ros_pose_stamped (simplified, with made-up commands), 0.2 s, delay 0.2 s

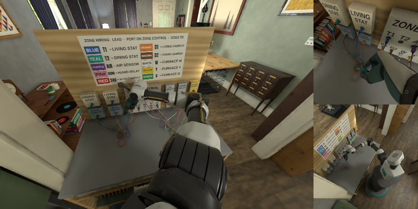R 452 -446 1064, 8 63 -77, 67 -61 -42, 2, tips 17 35 123, 16 59 124, 7 45 63, -10 43 56, -22 42 51. Base. Head -63 39. Camera 30 -83 1557, 35 -69 -63, -89 -45 0
pose: {position: {x: 0.4521, y: -0.4463, z: 1.0645}, orientation: {x: -0.884, y: -0.325, z: -0.157, w: 0.297}}
gripper: {position: 0.0017}
thumb: {thumb_x: 0.0169, thumb_y: 0.0351, thumb_z: 0.1234}
index: {index_x: 0.0158, index_y: 0.0589, index_z: 0.1244}
middle: {middle_x: 0.0065, middle_y: 0.0446, middle_z: 0.0627}
ring: {ring_x: -0.0101, ring_y: 0.0430, ring_z: 0.0557}
little: {little_x: -0.0224, little_y: 0.0420, little_z: 0.0511}
base: {forward: 0.0000, left: 0.0000, turn_left: 0.000}
head: {pan: -1.100, tilt: 0.680}

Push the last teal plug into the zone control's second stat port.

pose: {position: {x: 0.4636, y: -0.4692, z: 1.0805}, orientation: {x: -0.940, y: -0.193, z: -0.180, w: 0.217}}
gripper: {position: 0.0000}
thumb: {thumb_x: 0.0168, thumb_y: 0.0430, thumb_z: 0.1214}
index: {index_x: 0.0169, index_y: 0.0509, index_z: 0.1223}
middle: {middle_x: 0.0065, middle_y: 0.0447, middle_z: 0.0627}
ring: {ring_x: -0.0104, ring_y: 0.0427, ring_z: 0.0561}
little: {little_x: -0.0221, little_y: 0.0419, little_z: 0.0510}
